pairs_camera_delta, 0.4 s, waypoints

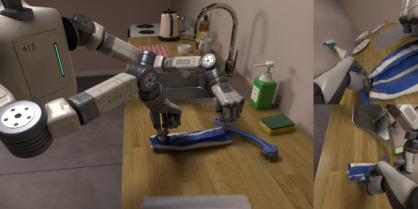R 22 98 662, 10 97 22, 50 -24 83, 0, tips 17 43 122, 18 57 124, 7 45 62, -10 43 56, -22 42 51. L 222 70 710, 10 97 22, -28 -19 94, 0, tips 16 -38 124, 17 -53 124, 7 -45 63, -10 -43 56, -22 -42 51. Camera 484, -3 -86 -51

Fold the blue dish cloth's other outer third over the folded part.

R: position x=-2 y=+20 z=+25 rotation rx=+9.7 ry=-4.4 rz=+0.9 thumb thumb_x=+0 thumb_y=+14 thumb_z=-6 index index_x=+1 index_y=-16 index_z=-7 middle middle_x=+0 middle_y=+0 middle_z=+0 ring ring_x=+0 ring_y=+0 ring_z=+0 little little_x=+1 little_y=-1 little_z=+1 | L: position x=-2 y=+17 z=+22 rotation rx=+9.9 ry=+1.2 rz=+3.1 thumb thumb_x=+1 thumb_y=-18 thumb_z=-7 index index_x=+3 index_y=+17 index_z=-8 middle middle_x=+0 middle_y=+0 middle_z=+0 ring ring_x=+0 ring_y=+1 ring_z=+0 little little_x=+1 little_y=+2 little_z=+2
